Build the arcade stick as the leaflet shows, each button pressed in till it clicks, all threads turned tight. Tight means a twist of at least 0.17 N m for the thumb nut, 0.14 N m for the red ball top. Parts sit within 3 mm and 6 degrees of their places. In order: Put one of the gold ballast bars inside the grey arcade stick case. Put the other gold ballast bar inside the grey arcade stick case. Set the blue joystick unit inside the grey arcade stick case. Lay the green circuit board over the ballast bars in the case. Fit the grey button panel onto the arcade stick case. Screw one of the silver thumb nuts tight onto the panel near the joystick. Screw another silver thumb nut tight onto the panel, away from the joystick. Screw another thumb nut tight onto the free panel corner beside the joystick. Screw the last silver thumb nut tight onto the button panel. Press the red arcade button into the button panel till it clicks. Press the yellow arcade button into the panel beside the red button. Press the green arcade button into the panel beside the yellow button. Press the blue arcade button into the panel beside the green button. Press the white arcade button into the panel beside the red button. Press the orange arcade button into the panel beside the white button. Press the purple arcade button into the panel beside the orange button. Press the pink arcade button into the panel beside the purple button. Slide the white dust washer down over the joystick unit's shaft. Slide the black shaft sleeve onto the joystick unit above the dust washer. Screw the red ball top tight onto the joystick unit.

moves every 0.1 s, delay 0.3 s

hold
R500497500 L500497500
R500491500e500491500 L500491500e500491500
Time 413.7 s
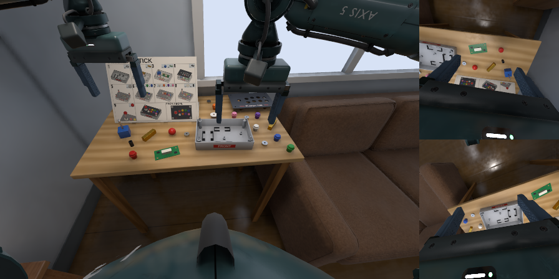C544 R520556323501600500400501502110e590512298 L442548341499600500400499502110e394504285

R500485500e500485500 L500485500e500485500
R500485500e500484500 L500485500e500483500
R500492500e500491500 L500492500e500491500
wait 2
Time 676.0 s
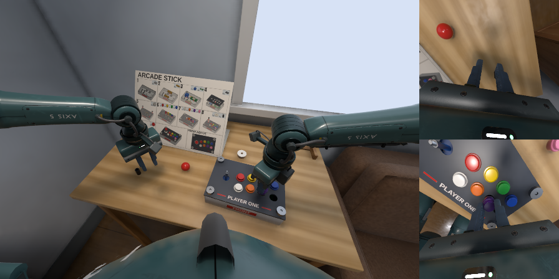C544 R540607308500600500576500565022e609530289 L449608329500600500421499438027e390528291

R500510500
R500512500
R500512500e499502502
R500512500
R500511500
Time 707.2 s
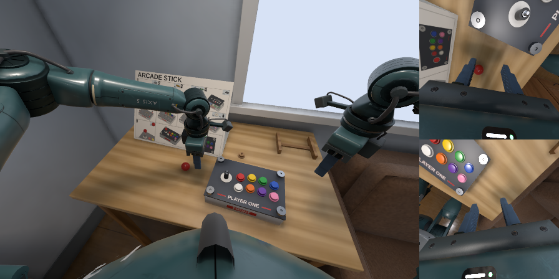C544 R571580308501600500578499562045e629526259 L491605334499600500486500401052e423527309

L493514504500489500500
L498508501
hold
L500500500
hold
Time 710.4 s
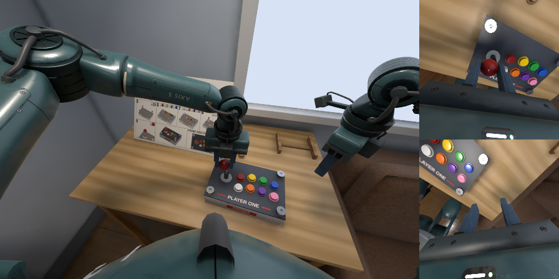C544 R571580308501600500578499562045e629526259 L511599324499600501600501491033e441520311

hold
L500500500
hold
hold
L500501500
L500502500
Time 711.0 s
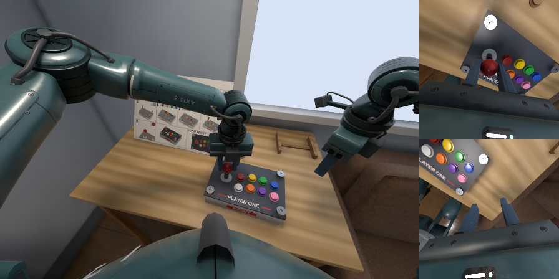C544 R571580308501600500578499562045e629526259 L513601323499600501600501500033e444520311

L500503500
L500503500
L500503500
L500503501
L500503500
L500504500
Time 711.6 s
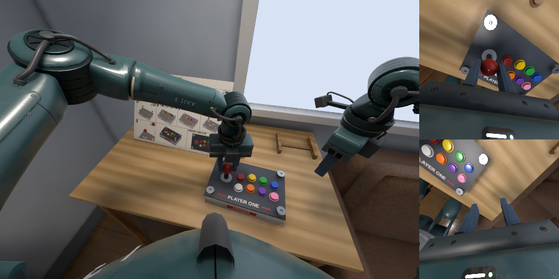C544 R571580308501600500578499562045e629526259 L513602323499600501600501500033e444521311

L500504500
L500503500
hold
L500500500
hold
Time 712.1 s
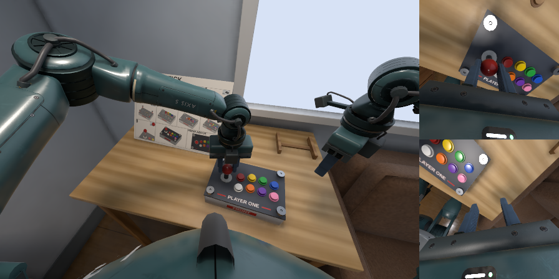C544 R571580308501600500578499562045e629526259 L513603323499600501600501500033e444522311

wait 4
L500500500500524500504
L500500500500549500500
L499500500500561500500
L499500500501562500500
L499500500501562500500
L499500500501563501500e500505501
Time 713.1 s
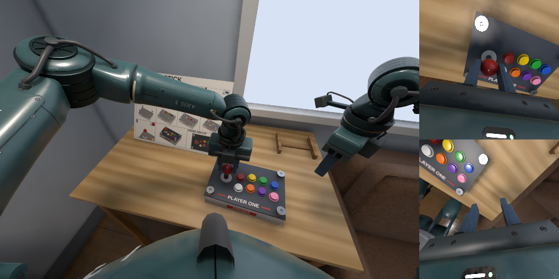C544 R571580308501600500578499562045e629526259 L513603323500600500595501468033e444523311

L499500500500563501500
L499500500500559501500
L499500500500545500500
L499500500501531500500
L499500500501523500500
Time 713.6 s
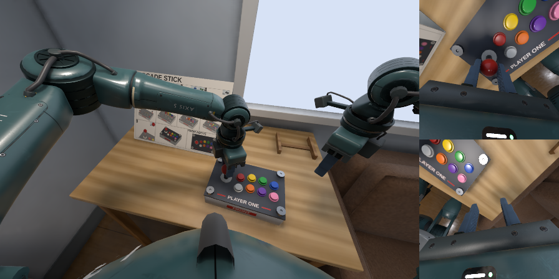C544 R571580308501600500578499562045e629526259 L513604323500600500514500401033e442527312

L499500500500521501500
L499500500500520501500
L500500500500523501500e502499500
L500500500500536500500
L499500500500551500500
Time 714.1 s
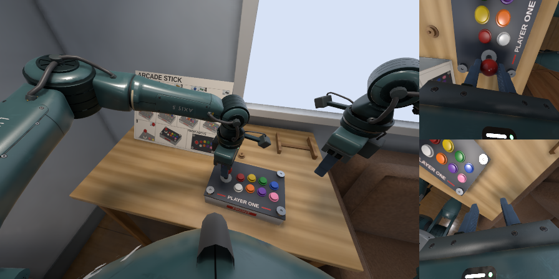C544 R571580308501600500578499562045e629526259 L513603323500600501456500410033e441529312

L499500500500561500500
L499500500500562501500
L499500500500562501500e500502500
L498500500500562501500
L498500500500562501500
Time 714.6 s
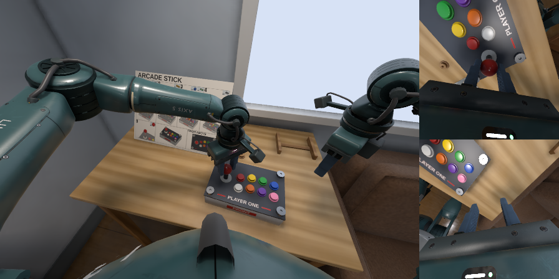C544 R571580308501600500578499562045e629526259 L513604323500600501407500462033e441530312

L499500500500559501500
L499500500501537501500
L499500500501516501500
hold
L499500501
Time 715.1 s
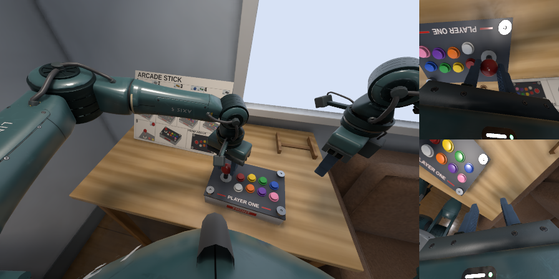C544 R571580308501600500578499562045e629526259 L512603323500600500418500557033e440532312

L499500501500495501511
L499500501500476501500e504496500
L499500500500454501500
L501500499500443501500
L501500499500440500500
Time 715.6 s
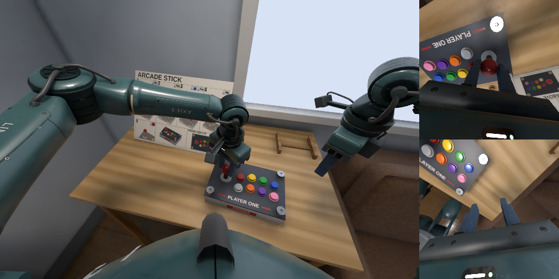C544 R571580308501600500578499562045e629526259 L512603323500600500432500573035e440532313

L501500500500441500500
L500500500500441500500e500493499
L501500500500440500500
L501500500500440500500
L501500500500441499500
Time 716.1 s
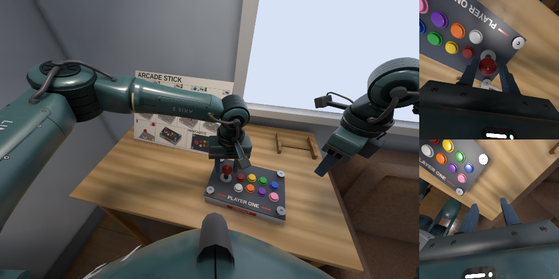C544 R571580308501600500578499562045e629526259 L512604323499600501401499488044e441531312

L500500500500441499500
L500500500500441500500
L500500500500441500500
L500500500500440500500e502492499
L500500500500441500500
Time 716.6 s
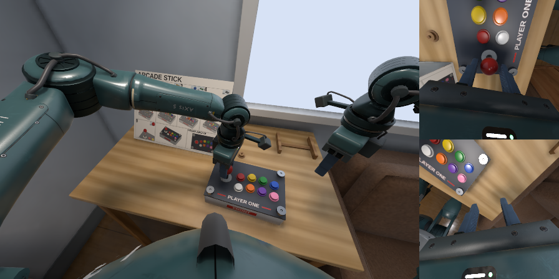C544 R571580308501600500578499562045e629526259 L513603323500600501462500407044e442528312

L500500500500441500500
L500501500500440500500
L500500500500440500500
L500500500500440500500
L500500500500440500500
